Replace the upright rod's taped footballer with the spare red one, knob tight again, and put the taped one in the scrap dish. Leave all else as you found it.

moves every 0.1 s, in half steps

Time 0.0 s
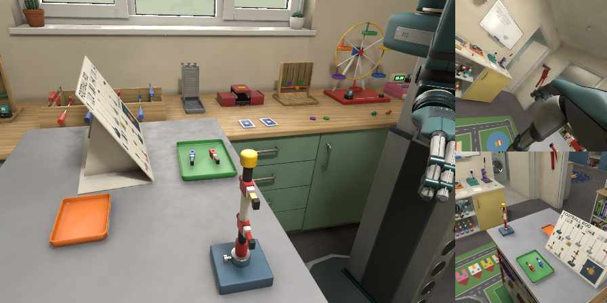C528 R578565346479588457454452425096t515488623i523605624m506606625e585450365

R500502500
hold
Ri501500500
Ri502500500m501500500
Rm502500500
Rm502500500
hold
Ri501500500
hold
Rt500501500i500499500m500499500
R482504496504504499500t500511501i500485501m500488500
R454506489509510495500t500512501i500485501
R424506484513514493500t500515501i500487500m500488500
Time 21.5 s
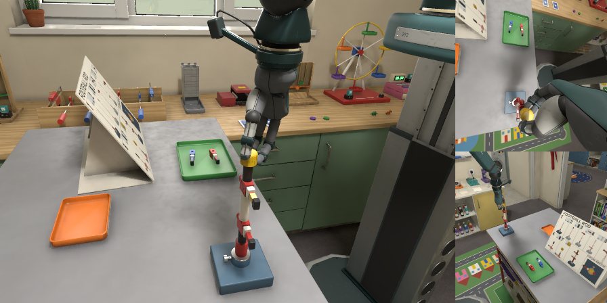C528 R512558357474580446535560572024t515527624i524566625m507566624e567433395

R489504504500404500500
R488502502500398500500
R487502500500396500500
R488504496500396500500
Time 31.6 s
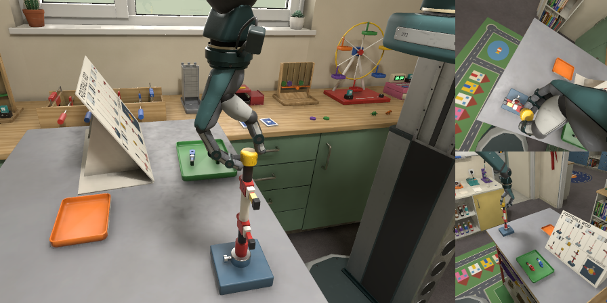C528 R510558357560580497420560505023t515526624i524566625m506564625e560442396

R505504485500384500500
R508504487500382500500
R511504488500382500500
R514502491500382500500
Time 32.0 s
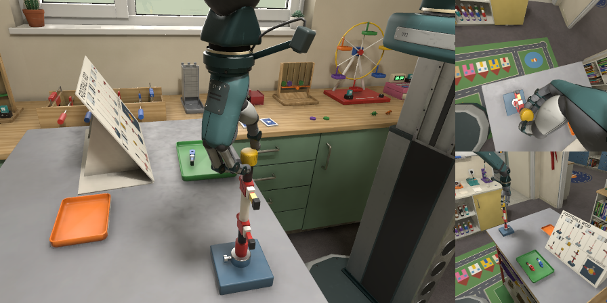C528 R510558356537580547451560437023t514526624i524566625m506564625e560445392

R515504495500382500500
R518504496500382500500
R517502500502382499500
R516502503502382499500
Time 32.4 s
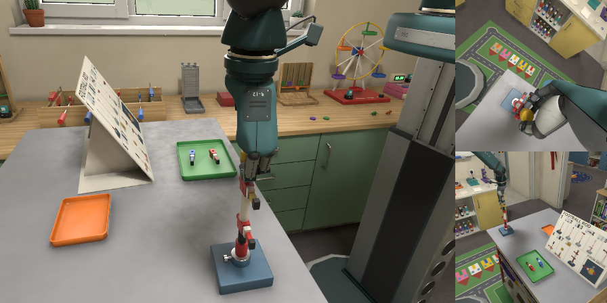C528 R511558356494580560508560420023t514526624i524566625m506564625e563443389

R515504505502384499500
R514504510502386499500
R512504511502388499500
R508502512502390499500
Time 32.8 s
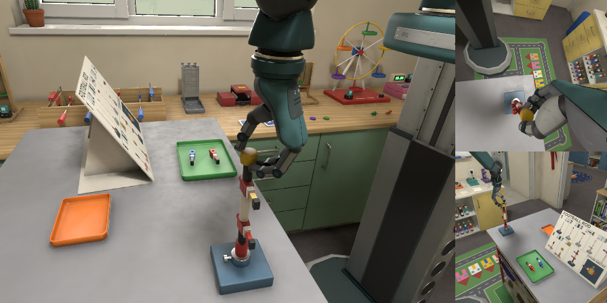C528 R512558356448580530569560460023t514526624i524565625m506564625e567439389

R507502514502392499500
R503502514502392499500
R501504515502400499500i499492498m500496499
R500502513500414500500
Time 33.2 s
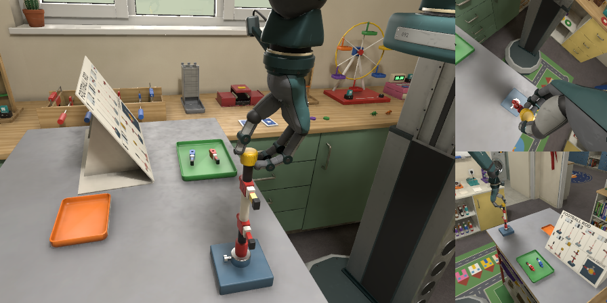C528 R512558357441580486578560518023t514526624i524565625m506564625e569434391

R499504509500440500500t501507498i499496499m500498499
R499502504500472500500t500501500i500501500m500500499
Rt500498500i500503500m500502500
Rt500497500i500505500m500505500
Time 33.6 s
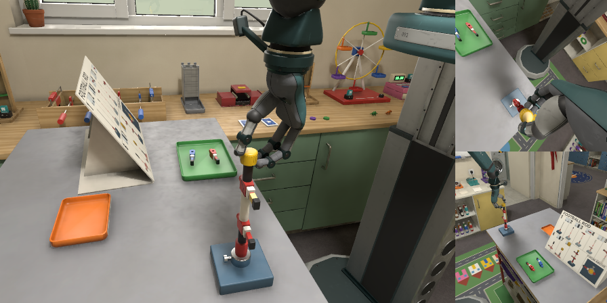C528 R512558357445580475573560533026t514524624i524566625m506564624e569433393

Rt500495500i500507500m500508501
Rt501495500i500505500m500508501
Rt501498500m500505501
Rt501500500
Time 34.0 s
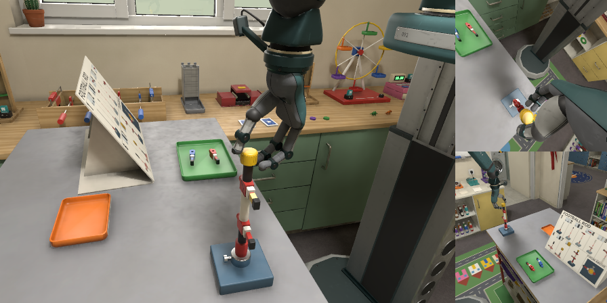C528 R512558357445580475573560532038t515519624i524572625m506573625e569433393

R499502498500516500500
R501502496500544500500t500501500
R501504491500572500500
R500504489500592500500
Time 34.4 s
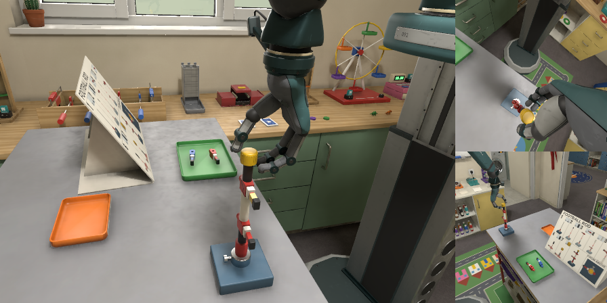C528 R512558357440580492579560510038t515520624i524573625m506573626e569435391

R498502488500604500500
R496500489500608500500
R494502489500610500500
R493504492500612500500
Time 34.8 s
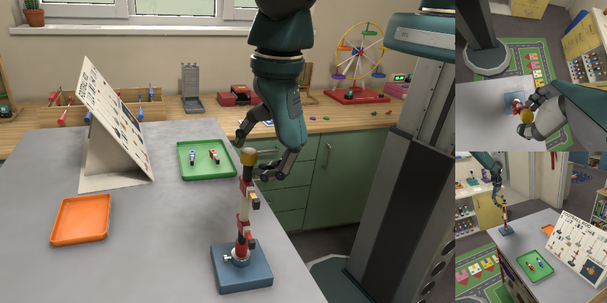C528 R512558356456580541558560445037t515520624i524573625m506573626e567439388

R491504493500614500500
R488502496500614500500
R487502498500616500500
R485502501500616500500
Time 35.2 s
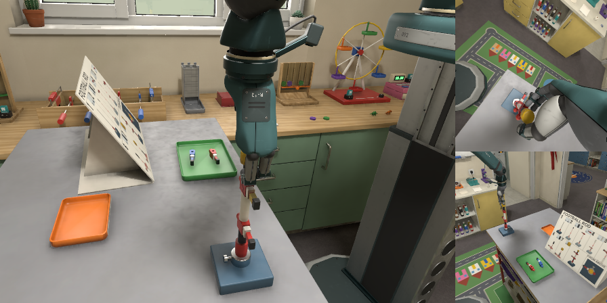C528 R511558356502580560497560420037t515520624i524573625m506573626e563444388

R488502502500618500500
R489500504499618503500
R491502510501618502500
R491502512500618500500
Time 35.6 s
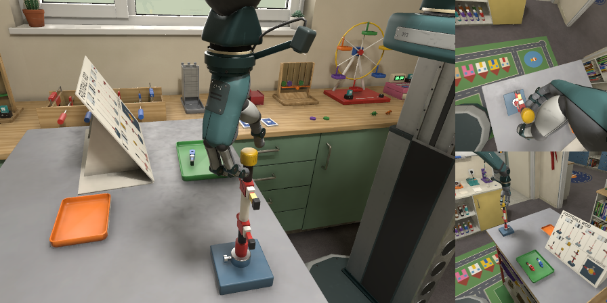C528 R511558356548580537438561451037t515520624i524573625m506573626e560445392

R494502513500618500500
R496502512500616500500
R498502513500614500500
R502502512500614500500
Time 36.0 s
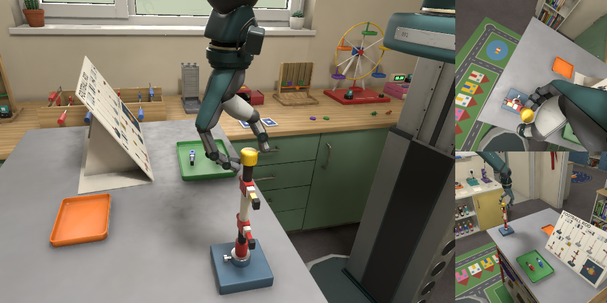C528 R510558357559580489422560515037t515520624i524573625m506573626e560442396

R504500511501612502500
R506502511500612500500
R510502509500610500500
R511502507500608500500
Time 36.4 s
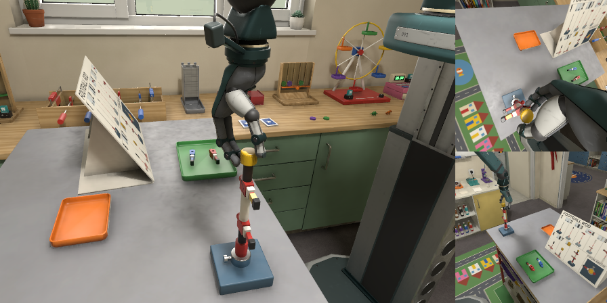C528 R511558358537580453451560563037t515520624i524573625m506573626e562437398

R510502505500606500500
R511502502500606500500
R510502499500604500500
R512502498500602500500
